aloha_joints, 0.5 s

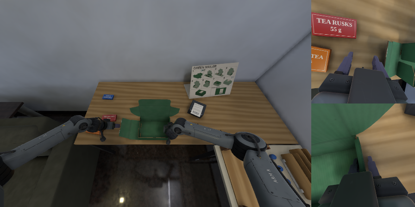R joints 58 26 -95 87 -48 -53 135, 524 -111 28, 49 -7 -87, -4 -100 6, 29. L joints 59 59 -89 92 -40 -13 109, 518 318 57, 33 -21 -92, -9 -98 20, 60. Torso joints 487. Base. Head 0 57. Camera 230 0 827, 54 0 -84, 0 -100 0
[1.022, 1.036, -1.551, 1.602, -0.705, -0.228, 1.910, 0.64, 1.019, 0.458, -1.660, 1.525, -0.844, -0.921, 2.364, 0.31, 0.487, 0.000, 0.000, 0.000, 0.001, 1.000]

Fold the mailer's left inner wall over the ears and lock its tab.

[1.009, 1.041, -1.496, 1.635, -0.688, -0.087, 1.915, 0.64, 1.017, 0.459, -1.671, 1.526, -0.825, -0.928, 2.358, 0.31, 0.487, 0.000, 0.000, 0.000, 0.004, 0.999]
